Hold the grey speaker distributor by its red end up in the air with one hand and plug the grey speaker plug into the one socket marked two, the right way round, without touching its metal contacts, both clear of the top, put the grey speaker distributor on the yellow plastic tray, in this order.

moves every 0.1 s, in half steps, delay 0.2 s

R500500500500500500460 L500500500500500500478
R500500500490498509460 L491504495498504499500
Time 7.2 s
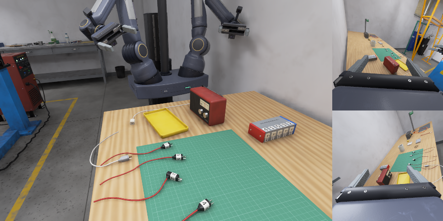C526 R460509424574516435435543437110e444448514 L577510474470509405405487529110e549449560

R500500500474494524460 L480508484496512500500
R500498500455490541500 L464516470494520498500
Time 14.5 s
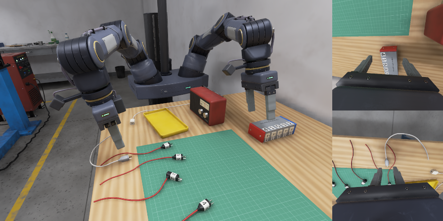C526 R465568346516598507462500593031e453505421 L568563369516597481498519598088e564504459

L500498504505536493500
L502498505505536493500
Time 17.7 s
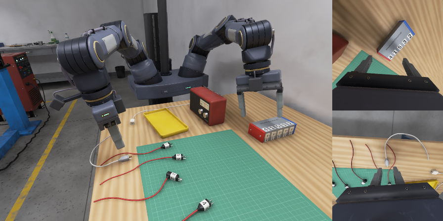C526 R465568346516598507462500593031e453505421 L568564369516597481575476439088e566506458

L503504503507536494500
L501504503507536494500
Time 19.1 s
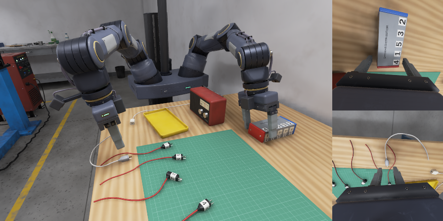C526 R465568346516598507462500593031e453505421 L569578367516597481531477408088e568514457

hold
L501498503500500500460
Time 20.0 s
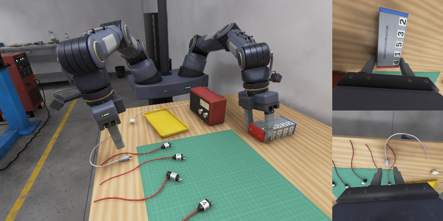C526 R465568346516598507462500593031e453505421 L569578368516597481531477408065e568513457

L511502521500520500490
L520502533501530498500
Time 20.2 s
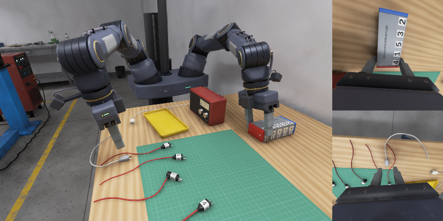C526 R465568346516598507462500593031e453505421 L569578368515597481529477407064e569512458

L523504536501536498500
L524504539500538500500
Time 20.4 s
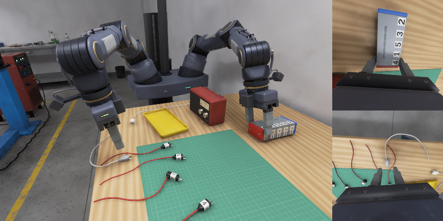C526 R465568346516598507462500593031e453505421 L570577370513597479521477405063e575508460

L524504539500538500500
L528506540502538501500
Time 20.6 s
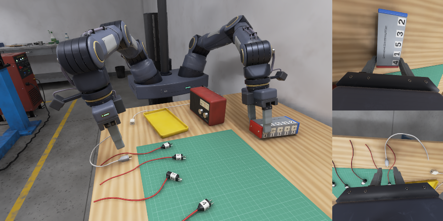C526 R465568346516598507462500593031e453505421 L572577373511597477507476403063e581504464

L527506536503534499500
L525508531501528498500
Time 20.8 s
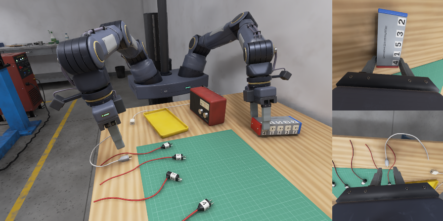C526 R465568346516598507462500593031e453505421 L574577377507597475493476403063e587502467

L520508527501522498500
L513508516503512499500
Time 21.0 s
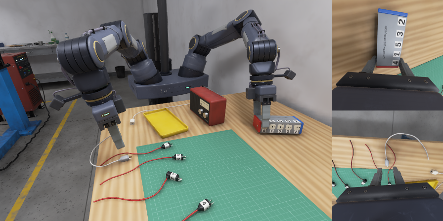C526 R465568346516598507462500593031e453505421 L577577380504597475481476405063e591501470

L507508509
L505506504500500500490
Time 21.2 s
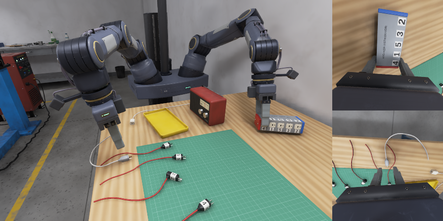C526 R465568346516598507462500593031e453505421 L578577382503597475475476406061e593501471

L505506504500500500490
L505506504500500500490
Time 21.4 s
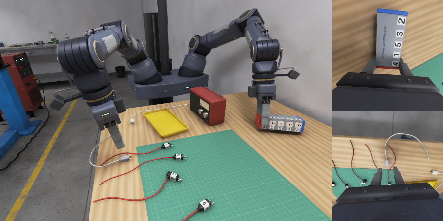C526 R465568346516598507462500593031e453505421 L578578382502597475474477406061e593501471

hold
hold
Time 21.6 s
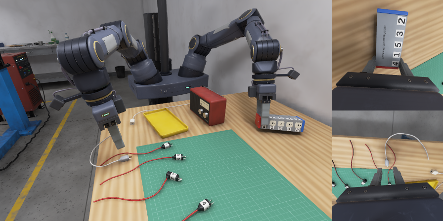C526 R465568346516598507462500593031e453505421 L578577382502597475474477406061e593501471

hold
hold
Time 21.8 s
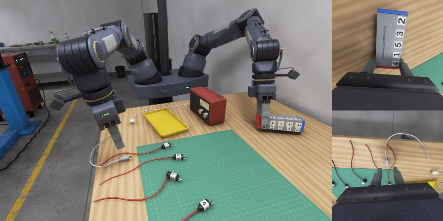C526 R465568346516598507462500593031e453505421 L578577382502597475474476406061e593501471

R503518503501498498495 L505508504510500497510
R506540502 L504512501519500494506
R504552501501500496500 L503514499525500490500
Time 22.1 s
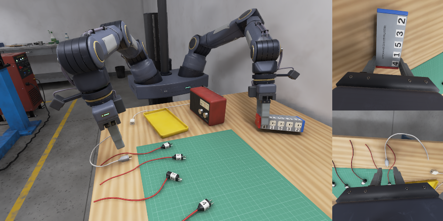C526 R465568346516598507462500593031e453506420 L578578382502597476474477406061e592502470

R506550502501500496500 L503516499524500488500
R506536502 L503512499513500482500
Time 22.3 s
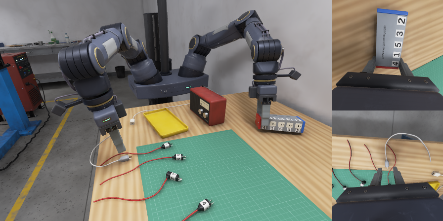C526 R465574346517598507461500592031e453509420 L578578382505599484473486405062e586505466

R502520505499498497500 L506504500505500476500
R500510504 L507504503498498471500
